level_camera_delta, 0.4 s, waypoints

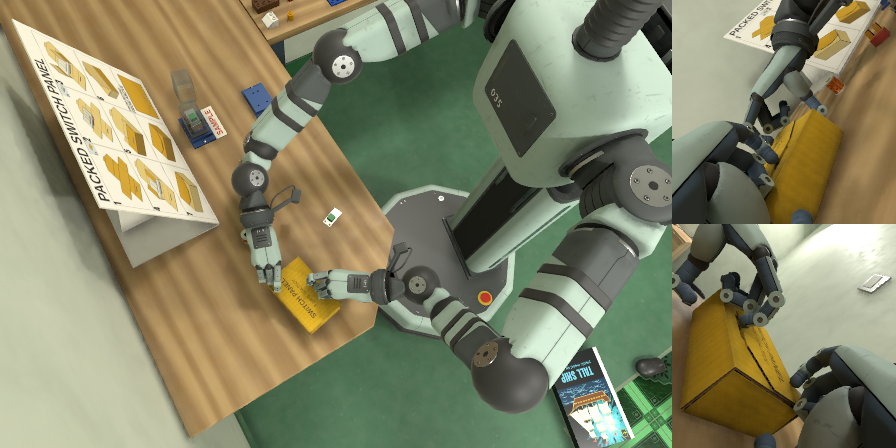R -69 920 241, 11 87 -49, 19 -50 -85, 30, tips 13 11 90, 13 71 90, 5 36 63, -9 34 55. L 27 921 226, -48 88 1, 87 48 -5, 29, tips 13 -12 90, 13 -70 90, 5 -37 63, -8 -34 56. Base. Camera 947, 5 93 36, 100 -5 0

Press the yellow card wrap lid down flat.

R498512499503500499496t500500500i501490502m500500500r500500500 L504511503499501497498t500500500i500505504m500500500r500500500 B500500500
